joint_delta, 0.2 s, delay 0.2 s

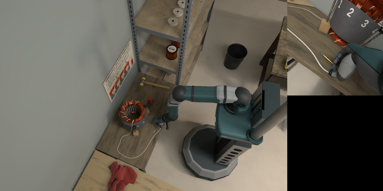R joints -6 90 92 -41 17, 538 72 755, 2 17 -98, 99 -13 0, 0, tips 18 32 106, 19 50 107, 6 43 74. Torso joints 867. Base. Camera 376 694 2517, 17 -44 -88, -97 -25 -6

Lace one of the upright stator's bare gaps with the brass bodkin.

R499504497501501501t500504499i500498499m500500496 B500500500
